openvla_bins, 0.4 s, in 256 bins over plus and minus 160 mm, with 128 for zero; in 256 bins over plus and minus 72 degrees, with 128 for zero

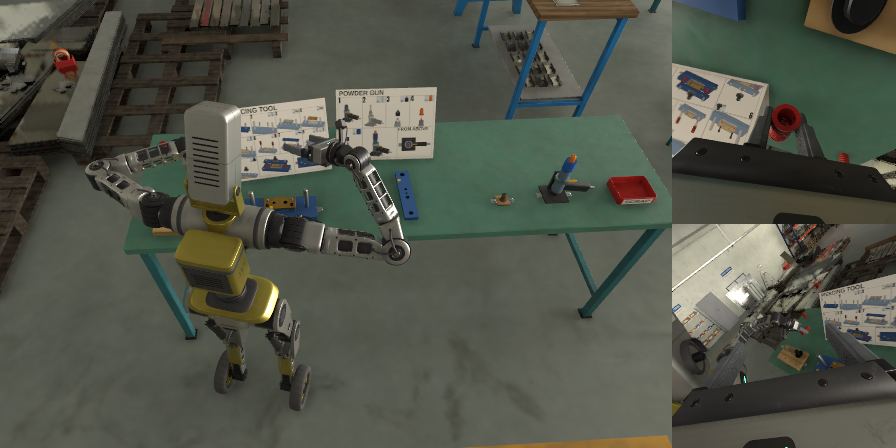R -108 -246 1481, -80 -31 51, 59 -35 73, 110. L -496 -213 1915, 17 27 95, -98 15 13, 31. Base. Camera 1518, -1 -61 -79

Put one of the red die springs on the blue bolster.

128 128 128 128 128 128 255 148 132 111 111 128 104 50 128 128 128
